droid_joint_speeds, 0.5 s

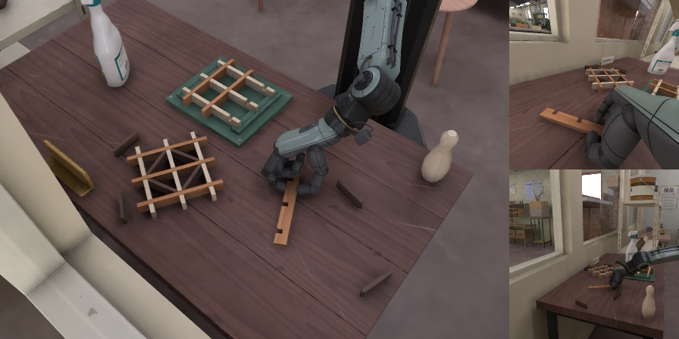R joints -19 15 65 -45 -61 116, 685 77 5, 45 13 -88, 32 -95 2, 8, tips 22 36 129, 24 74 131, 8 53 81, -13 50 72. Torso joints 719. Base. Camera 1151 296 777, -50 -33 -80, -52 85 -2

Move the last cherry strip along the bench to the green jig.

[0.01, -0.09, 0.13, -0.05, -0.41, 0.38, 1.00, 0.000, 0.002, -0.001, 0.000, -0.002, 0.000, 0.000, 0.001, -0.008, 0.000, 0.003, -0.008, 0.000, 0.000, 0.000, 0.000]
